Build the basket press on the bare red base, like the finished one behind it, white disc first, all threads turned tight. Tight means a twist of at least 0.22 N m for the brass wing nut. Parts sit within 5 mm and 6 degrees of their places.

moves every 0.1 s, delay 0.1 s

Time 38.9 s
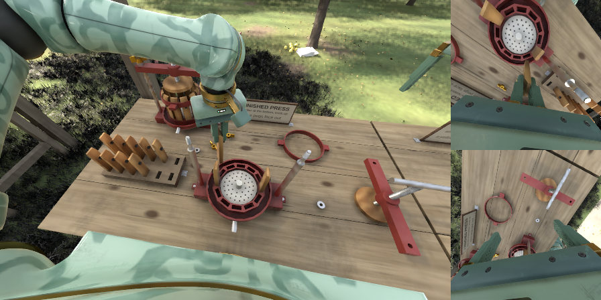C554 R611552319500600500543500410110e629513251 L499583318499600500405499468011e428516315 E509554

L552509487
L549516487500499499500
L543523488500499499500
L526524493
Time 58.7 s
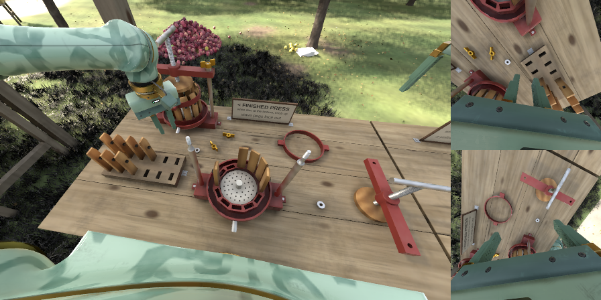C554 R611552319500600500543500410110e629513251 L453588333501600500414501449026e391524300 E509554

L451514508500532501500
L453518508500534501500
L457523507501533501500e483513480
L468524505501525501500e488510485
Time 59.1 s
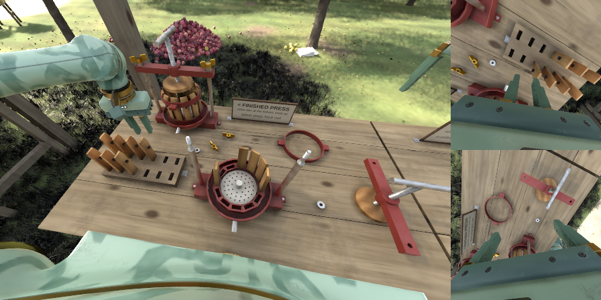C554 R611552319500600500543500410110e630513251 L432596336500600499400500495026e380533289 E509554

L484521502500514500500
L495514501500505500500
hold
hold
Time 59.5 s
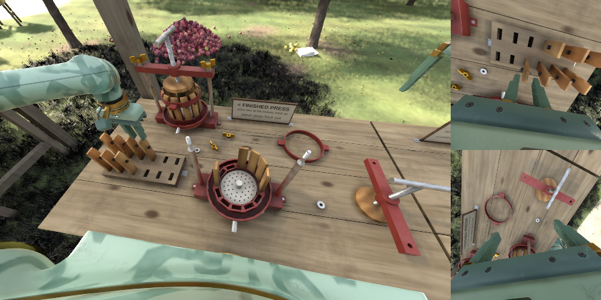C554 R611552319500600500543500410110e630513251 L426604337500600500401500514026e377537286 E509554

hold
L501507500
L501514500
L500519500
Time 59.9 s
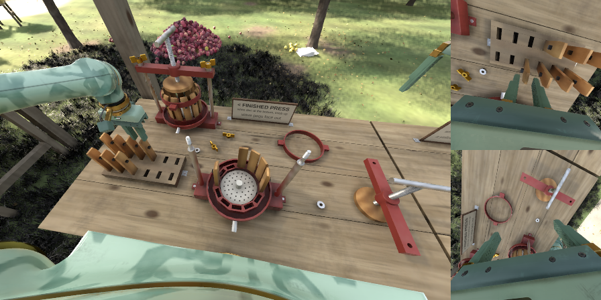C554 R611552319500600500543500410110e629513251 L426606337500600500401500514026e377537286 E509554

L500521500
L500519499
L500514499501500500474
L500507500
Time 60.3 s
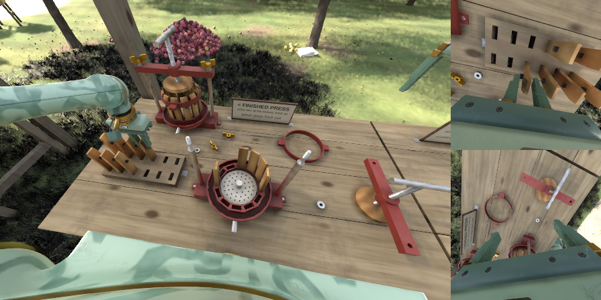C554 R611552319500600500543500410110e629513251 L426615337500600500401500514026e378540287 E509554

L500502500500500500500
hold
L500500500
L500493499
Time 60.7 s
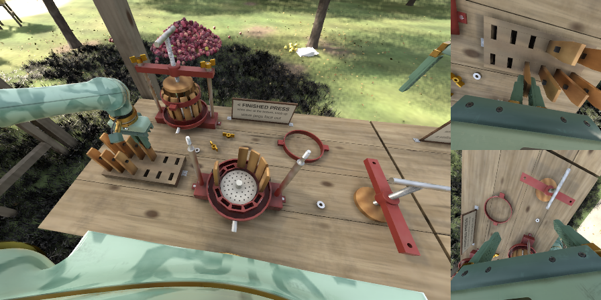C554 R611552319500600500543500410110e629513251 L426616337500600500401500514011e378541287 E509554

L500483499
L502472499500498500500
L508467497500494500500
L523467494500484500500
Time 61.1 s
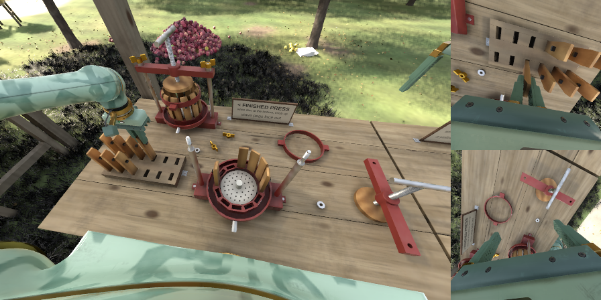C554 R611552319500600500543500410110e630513251 L427607337500600500401500511011e377539286 E509554

L538470492499474500500e516481519
L546475490499467500500
L549480489500464500500
L550483488500463500500
